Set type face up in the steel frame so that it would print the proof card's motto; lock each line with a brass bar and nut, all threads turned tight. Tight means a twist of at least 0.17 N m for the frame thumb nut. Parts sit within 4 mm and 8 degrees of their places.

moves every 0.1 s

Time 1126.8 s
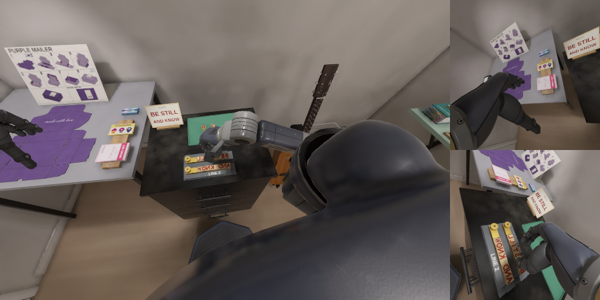C557 R487623327500600500424500565035t515522624i524572625m506572625r490541566l479539559e581600315 L382576302500600500551500414096t515512623i521394624m504394625r487393622l472396602e374568217 E469557

hold
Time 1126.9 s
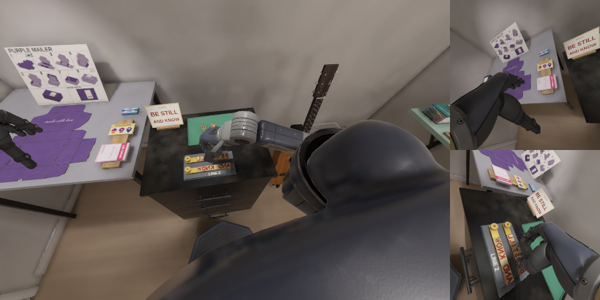C557 R487623327500600500424500565035t515522624i524572625m506572625r490541566l479539559e581600315 L382576302500600500551500414096t515512623i521394624m504394625r487393622l472396602e374568217 E469557

hold
hold
hold
hold
hold
R501500499
done
